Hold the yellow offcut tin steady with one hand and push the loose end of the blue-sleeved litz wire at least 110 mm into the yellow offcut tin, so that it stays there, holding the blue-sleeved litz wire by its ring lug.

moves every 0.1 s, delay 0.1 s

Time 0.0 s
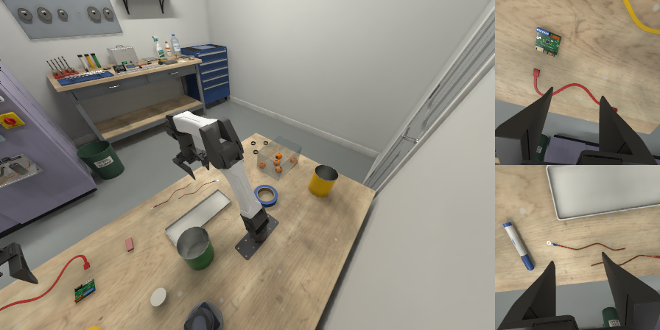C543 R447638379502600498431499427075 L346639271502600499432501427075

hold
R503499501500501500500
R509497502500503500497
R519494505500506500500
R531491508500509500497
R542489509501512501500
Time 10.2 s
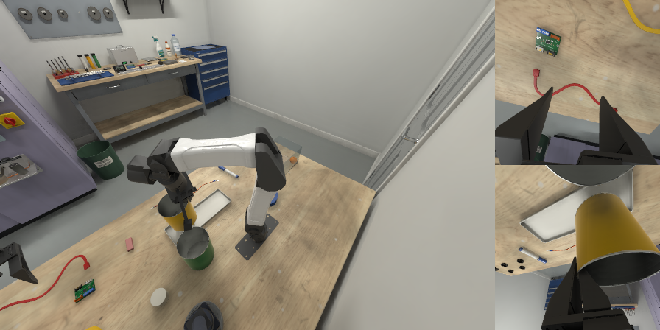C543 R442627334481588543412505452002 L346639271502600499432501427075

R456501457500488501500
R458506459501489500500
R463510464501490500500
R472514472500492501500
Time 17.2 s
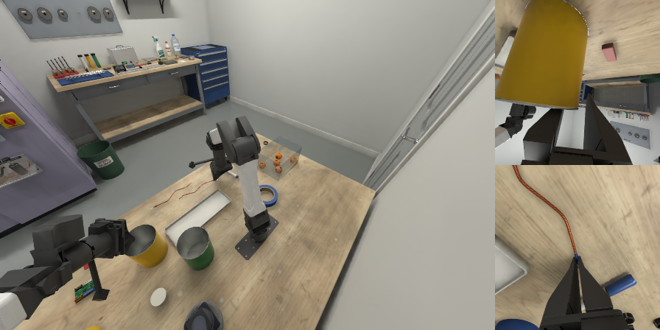C543 R457663396499600503466497594005 L401638310500564577400494505031

hold
hold
hold
R504506494
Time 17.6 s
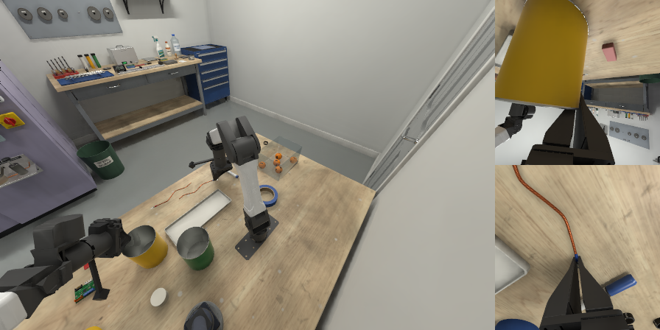C543 R457663396499600503466497594005 L401638310499564576400494504004

R504502494
R503494494
R502483494
R500471498502498499500
R496462501507495500500
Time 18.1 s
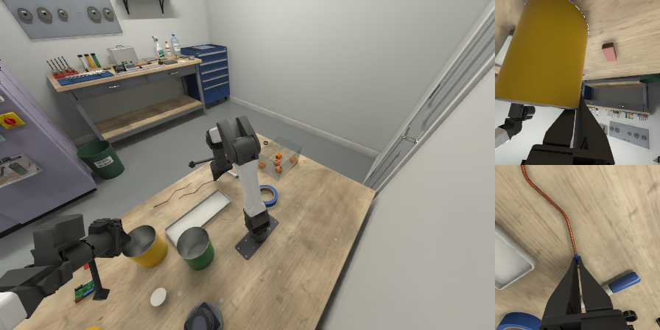C543 R458660393501600500466501594005 L401638310499564576400494504003

R492459500511491501500
R490462498513488501500
R488465495515487500500
R486467493515486500500
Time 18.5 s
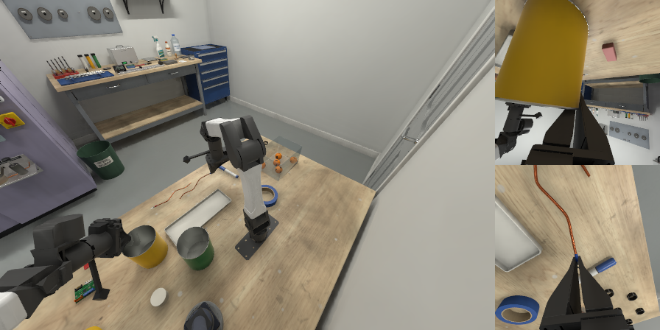C543 R455646393499599514455487588005 L401638310499564576400494504003

R483466490516485500500
R482466488516485500500
R480466486516484501500
R478466486516484501500
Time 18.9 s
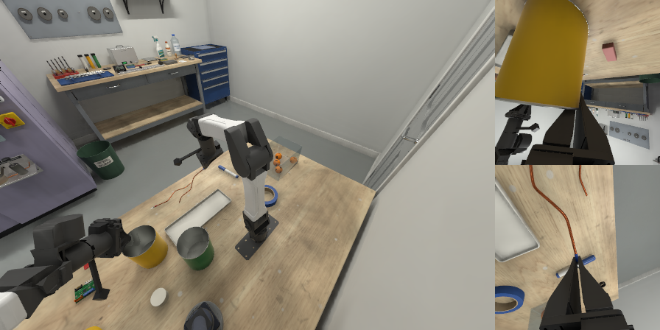C543 R448634389495594533438471573005 L401638310499564576400494504003

R477466484516484502500
R477467481515485502500
R477466480516484503500
R477467480516484503500
